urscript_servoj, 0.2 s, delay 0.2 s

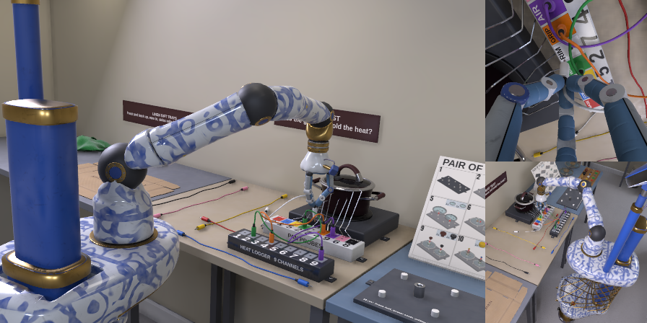R joints 65 60 64 76 -53 76 -113, 533 -292 120, 0 0 -100, -39 92 0, 3, tips 0 -11 147, 7 4 147, -8 5 147. Torso joints 562. Base. Camera -822 -814 590, 84 48 -24, 50 -87 4
servoj([1.1392, 1.0415, 1.1217, 1.3296, -0.9323, 1.3274, -1.9808])
rq_move(250)
set_thumb([0.000, -0.011, 0.147])
set_index([0.007, 0.004, 0.147])
set_middle([-0.008, 0.005, 0.147])
set_torso([0.562])
set_base([0.000, 0.000, 0.0000])

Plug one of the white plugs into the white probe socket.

servoj([1.1920, 1.0367, 1.1090, 1.4124, -0.9422, 1.2691, -1.9732])
rq_move(253)
set_thumb([0.000, -0.010, 0.147])
set_middle([-0.006, 0.003, 0.146])
